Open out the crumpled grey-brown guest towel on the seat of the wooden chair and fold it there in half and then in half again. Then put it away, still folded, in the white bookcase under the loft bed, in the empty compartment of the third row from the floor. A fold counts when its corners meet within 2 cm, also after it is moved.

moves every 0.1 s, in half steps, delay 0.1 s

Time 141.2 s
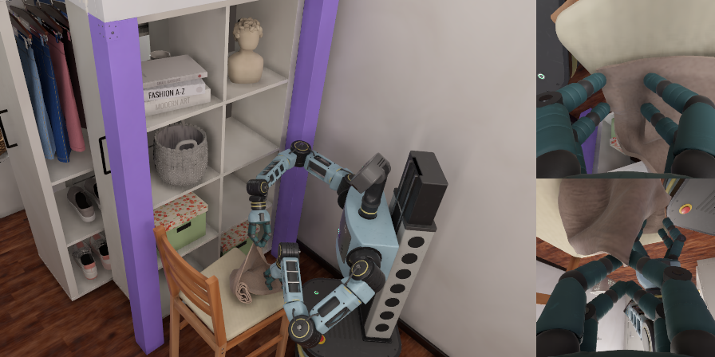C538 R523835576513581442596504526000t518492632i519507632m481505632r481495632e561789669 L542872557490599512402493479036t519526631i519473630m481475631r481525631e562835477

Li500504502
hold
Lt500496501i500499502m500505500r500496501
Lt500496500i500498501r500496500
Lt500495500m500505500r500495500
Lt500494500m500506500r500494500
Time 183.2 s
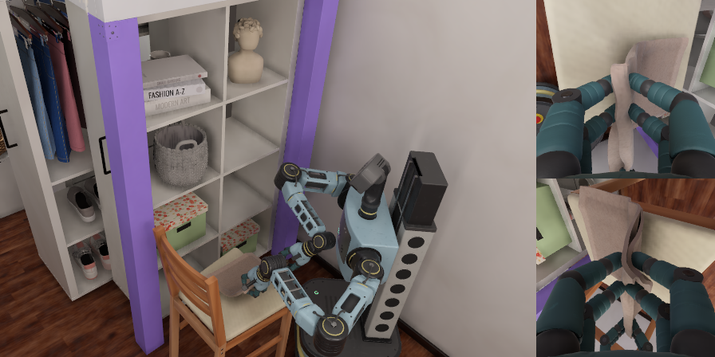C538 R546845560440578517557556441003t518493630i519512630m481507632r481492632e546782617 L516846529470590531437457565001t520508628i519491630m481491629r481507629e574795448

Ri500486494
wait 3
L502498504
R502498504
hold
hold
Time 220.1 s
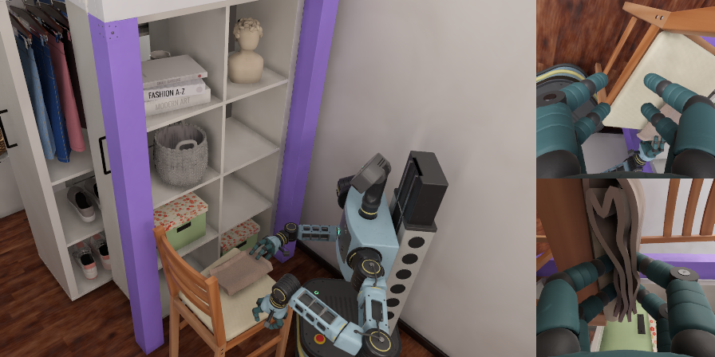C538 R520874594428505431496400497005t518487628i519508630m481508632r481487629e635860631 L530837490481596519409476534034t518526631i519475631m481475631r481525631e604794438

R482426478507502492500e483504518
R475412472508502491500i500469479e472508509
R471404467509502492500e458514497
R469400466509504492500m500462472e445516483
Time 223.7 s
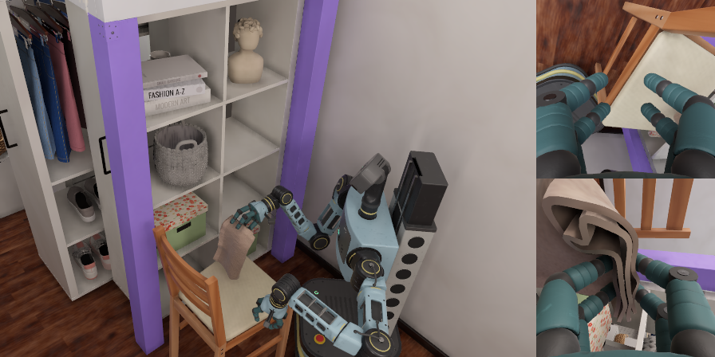C538 R499813576422527444478404484005t518486628i519507629m481507632r481486629e587859614 L530837490481596519409476534034t518526631i519475631m481475631r481525631e604795438

hold
hold
hold
hold
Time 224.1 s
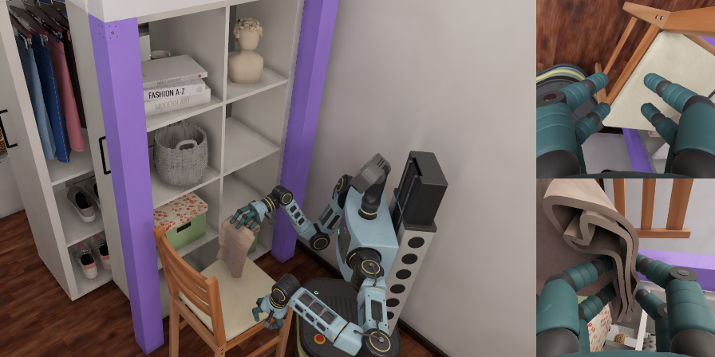C538 R499813576422527444478404484005t518486628i519507629m481507632r481486629e587859614 L530837490481596519409476534034t518526631i519475631m481475631r481525631e604795438

hold
hold
hold
hold
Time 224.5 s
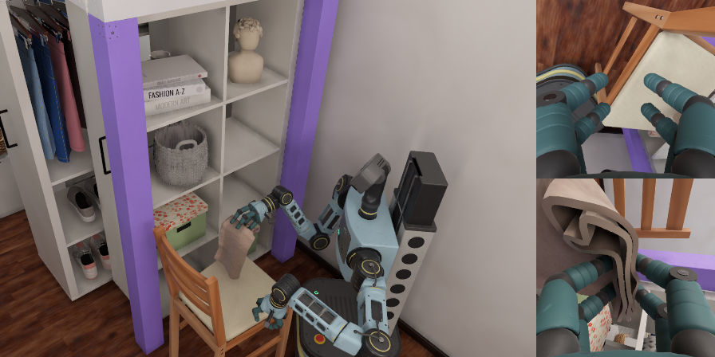C538 R499813576422527444478404484005t518486628i519507629m481507632r481486629e587859614 L530837490481596519409476534034t518526631i519475631m481475631r481525631e604795438

hold
hold
hold
hold
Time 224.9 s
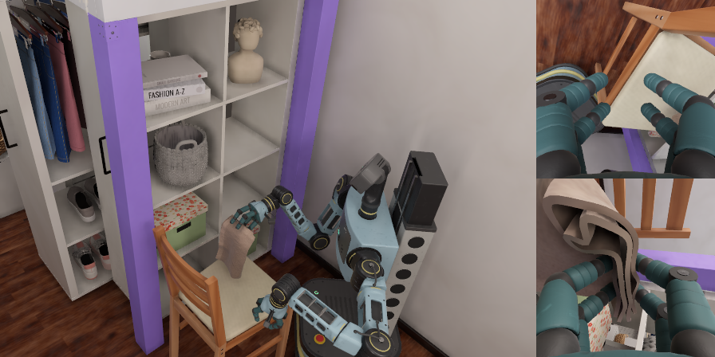C538 R499813576422527444478404484005t518486628i519507629m481507632r481486629e587859614 L530837490481596519409476534034t518526631i519475631m481475631r481525631e604795438

hold
hold
hold
hold
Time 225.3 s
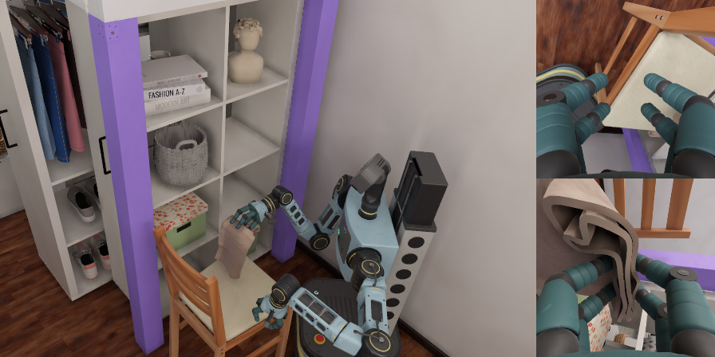C538 R499813576422527444478404484005t518486628i519507629m481507632r481486629e587859614 L530837490481596519409476534034t518526631i519475631m481475631r481525631e604795438

hold
hold
hold
hold
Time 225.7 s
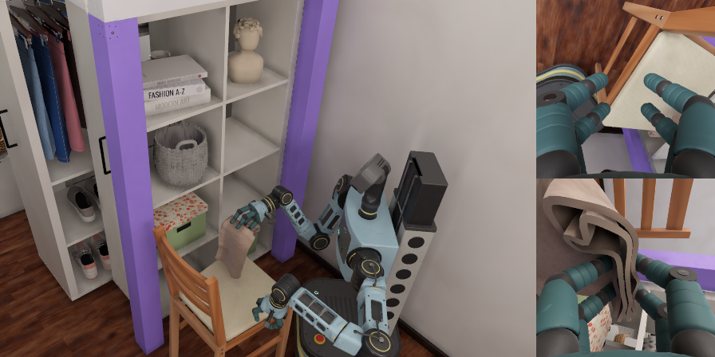C538 R499813576422527444478404484005t518486628i519507629m481507632r481486629e587859614 L530837490481596519409476534034t518526631i519475631m481475631r481525631e604795438

hold
hold
hold
hold
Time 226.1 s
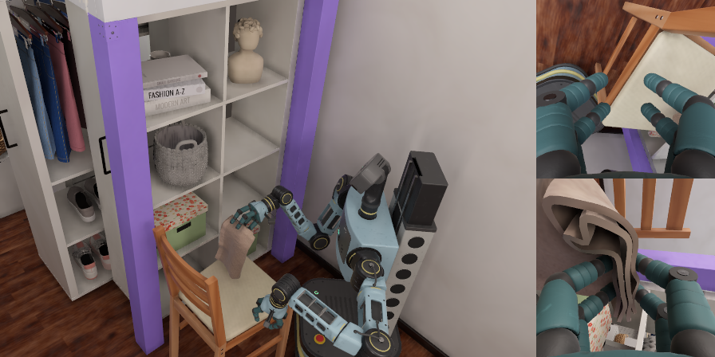C538 R499813576422527444478404484005t518486628i519507629m481507632r481486629e587859614 L530837490481596519409476534034t518526631i519475631m481475631r481525631e604795438

hold
hold
hold
hold
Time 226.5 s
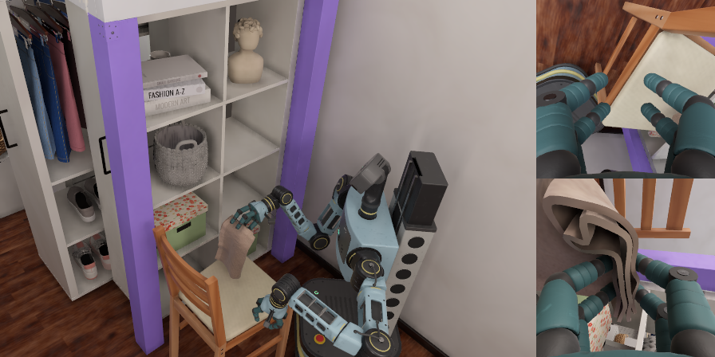C538 R499813576422527444478404484005t518486628i519507629m481507632r481486629e587859614 L530837490481596519409476534034t518526631i519475631m481475631r481525631e604795438

hold
hold
hold
hold
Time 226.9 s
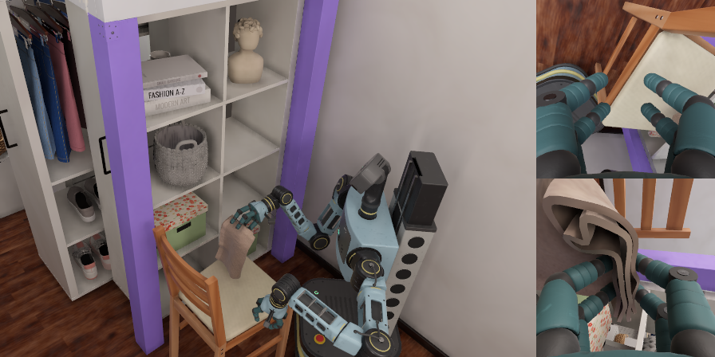C538 R499813576422527444478404484005t518486628i519507629m481507632r481486629e587859614 L530837490481596519409476534034t518526631i519475631m481475631r481525631e604795438

hold
hold
hold
hold
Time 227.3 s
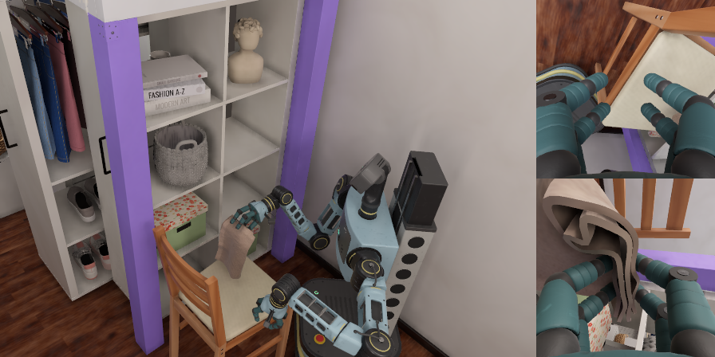C538 R499813576422527444478404484005t518486628i519507629m481507632r481486629e587859614 L530837490481596519409476534034t518526631i519475631m481475631r481525631e604795438

hold
hold
hold
hold
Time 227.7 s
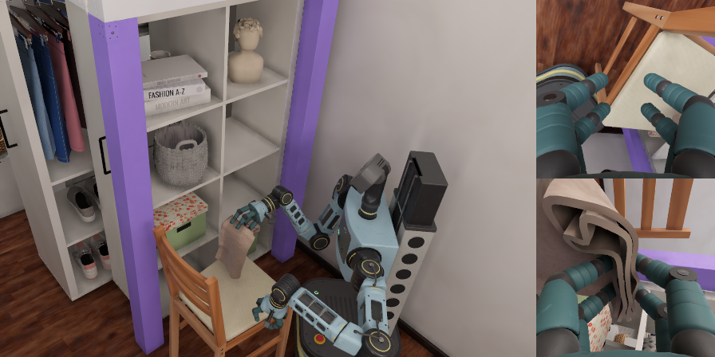C538 R499813576422527444478404484005t518486628i519507629m481507632r481486629e587859614 L530837490481596519409476534034t518526631i519475631m481475631r481525631e604795438

hold
hold
hold
hold
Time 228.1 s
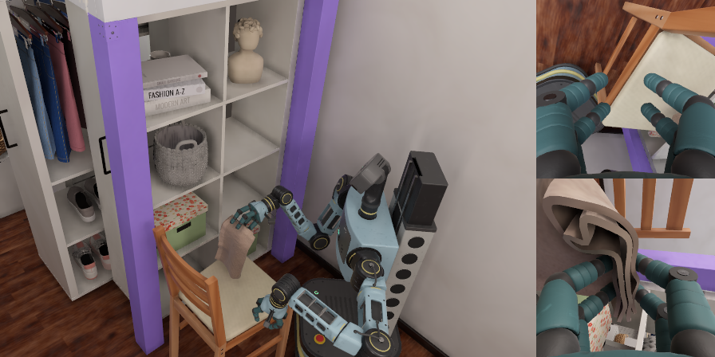C538 R499813576422527444478404484005t518486628i519507629m481507632r481486629e587859614 L530837490481596519409476534034t518526631i519475631m481475631r481525631e604795438

hold
hold
hold
hold
hold
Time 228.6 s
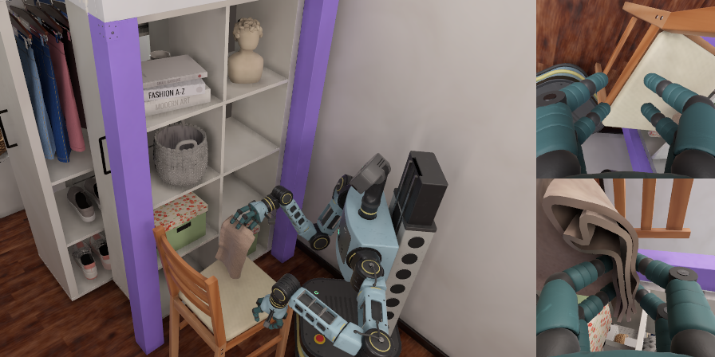C538 R499813576422527444478404484005t518486628i519507629m481507632r481486629e587859614 L530837490481596519409476534034t518526631i519475631m481475631r481525631e604795438

hold
hold
hold
hold
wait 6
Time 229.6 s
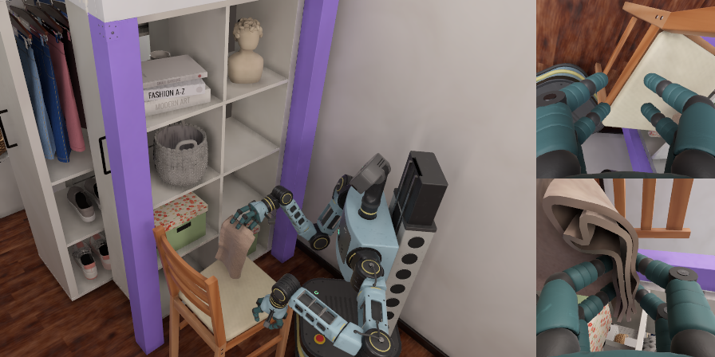C538 R499813576422527444478404484005t518486628i519507629m481507632r481486629e587859614 L530837490481596519409476534034t518526631i519475631m481475631r481525631e604795438

R503482515500506500500
R504466533500514500500
R508440555499526502500
R509420572499536502500
R511406585499542502500
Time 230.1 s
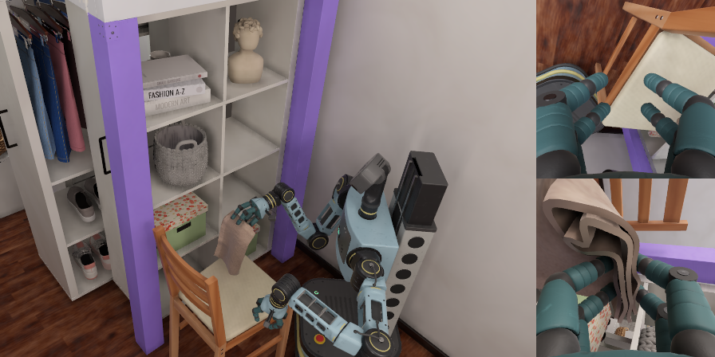C538 R499809580419527448477404485005t518486628i519507629m481507632r481486629e585858614 L530837490481596519409476534034t518526631i519475631m481475631r481525631e604795438

R510400591499544502500
R511400594499546502500
R511398594499546502500e419438497
R511398594499546502500
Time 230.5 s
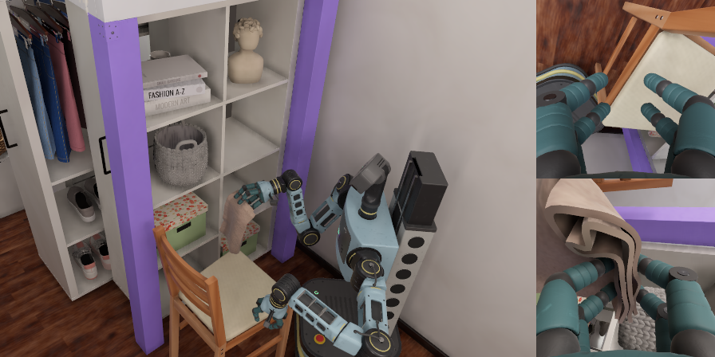C538 R500792596408526471475404491005t518486628i519507629m481507632r481486629e571849614 L530837490481596519409476534034t518526631i519475631m481475631r481525631e604795438

R511398594497546501500
R511398594496546502500
R510398596498548503500
R510398596498548503500
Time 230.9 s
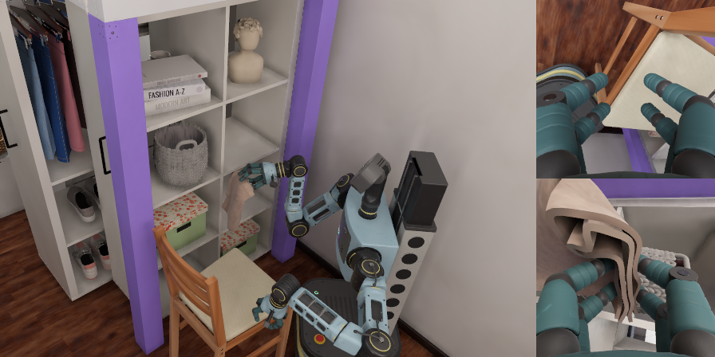C538 R501778609404526491474403497005t518486628i519507629m481507632r481486629e561840615 L530837490481596519409476534034t518526631i519475631m481475631r481525631e604794438

R514402596501548503500
R522414598500548504500
R534426602500548507500e467436529
R542440607502548508500e478452522
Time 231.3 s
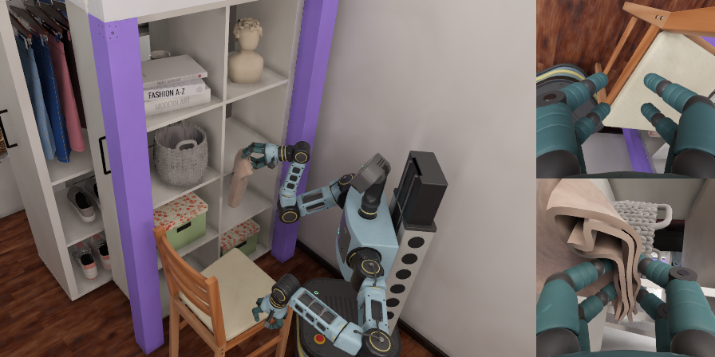C538 R504761627405524519476403504005t518486628i519507629m481507632r481486629e550822621 L530837490481596519409476534034t518526631i519475631m481475631r481525631e604794438

R548446610504548509500e484462507
R549450611504548509500e489468491
R549454611504548509500e491472479
R548456610504548509500e494472467
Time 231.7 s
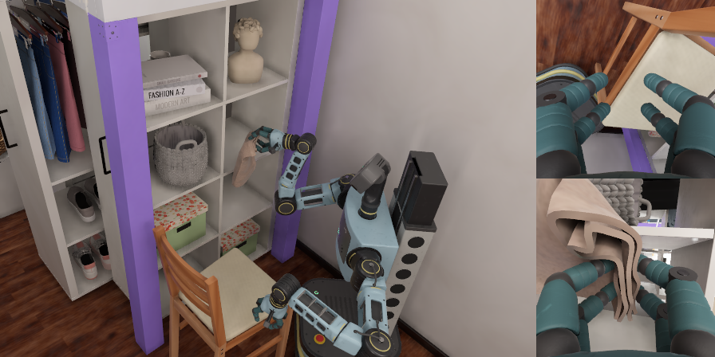C538 R510753643410520540482402508005t518486628i519507629m481507632r481486629e548817622 L530837490481596519409476534034t518526631i519475631m481475631r481525631e604795438

R542460612504546509500e494478478
R522470611505540507500e496486502
R495482613505530507500
R471490615505522507500
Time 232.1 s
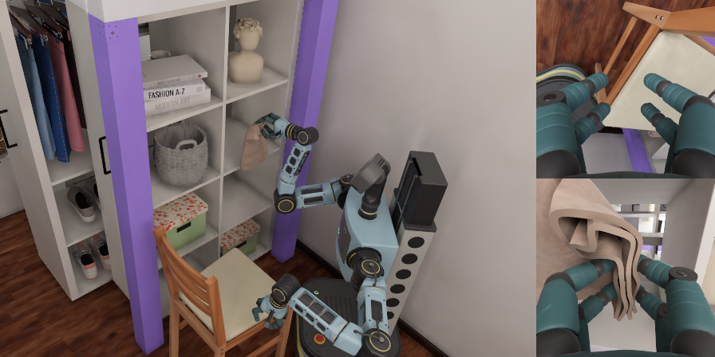C538 R516747660422515561488401509005t518486628i519507629m481507632r481486629e546813619 L530837490481596519409476534034t518526631i519475631m481475631r481525631e604795438

R455496615507516508500
R447500613507514508500
R442502610507512508500
R435504606
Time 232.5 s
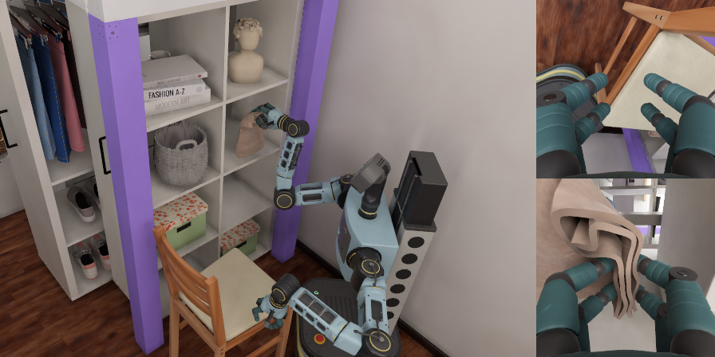C538 R511745679428511569492401508005t518486628i519507630m481507633r481486629e546814626 L530837490481596519409476534034t518526631i519475631m481475631r481525631e604794438

R427506599
R423506594
R419506589
R418506587
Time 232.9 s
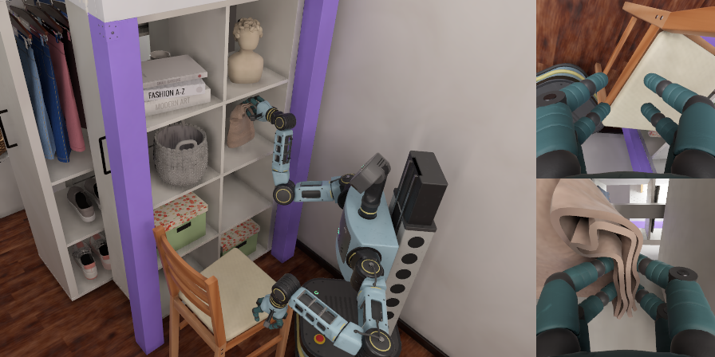C538 R500746695431508572494400506005t518486628i519507630m481507633r481486629e547813633 L530837490481596519409476534034t518526631i519475631m481475631r481525631e604794438

R416506586
R416506586
R417506584
R423506578
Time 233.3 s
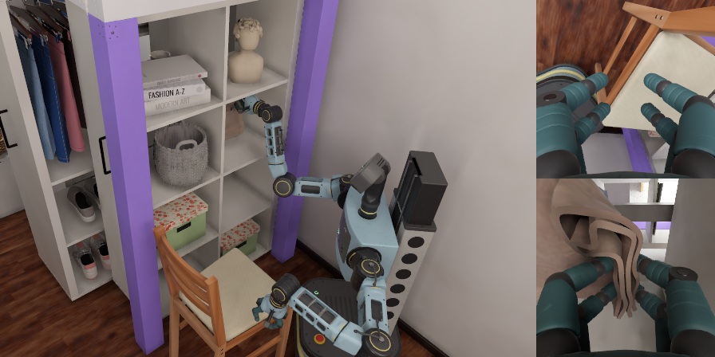C538 R486746709431508572494400506005t518486628i519507630m481507633r481486629e547808640 L530837490481596519409476534034t518526631i519475631m481475631r481525631e604794438

R430508573
R439508562
R449510554
R458510541
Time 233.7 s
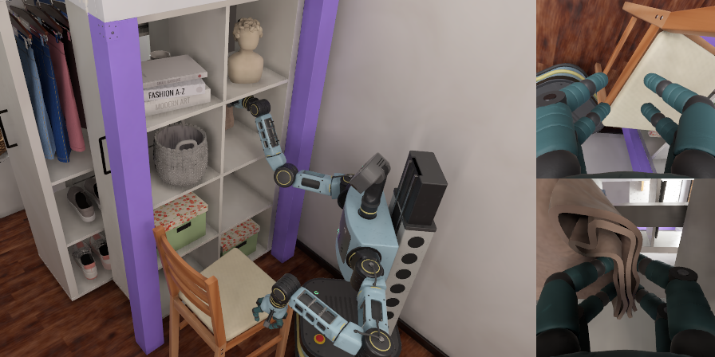C538 R475747721431508572494400506005t518486628i519507630m481507633r481486629e548800646 L530837490481596519409476534034t518526631i519475631m481475631r481525631e604794438

R470508529
R481504517
hold
hold
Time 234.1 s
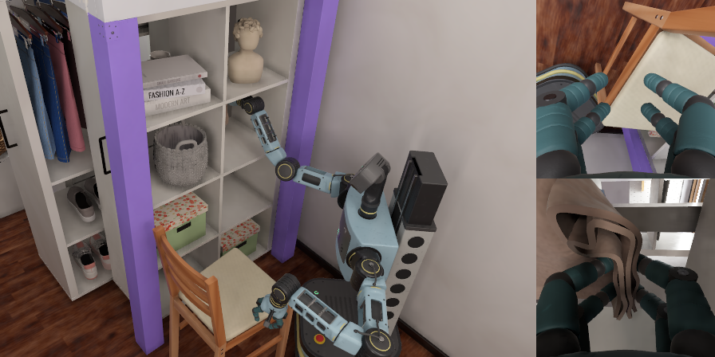C538 R469749727431508572495400506005t518486628i519507630m481507633r481486629e549796650 L530837490481596519409476534034t518526631i519475631m481475631r481525631e604794438

hold
hold
hold
hold
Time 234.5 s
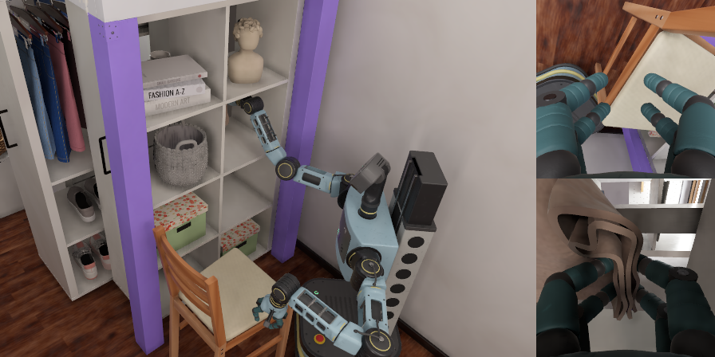C538 R468749727430508571495400506005t518486628i519507630m481507633r481486629e549795650 L530837490481596519409476534034t518526631i519475631m481475631r481525631e604794438

R503498499
hold
R503496499501502503500
hold
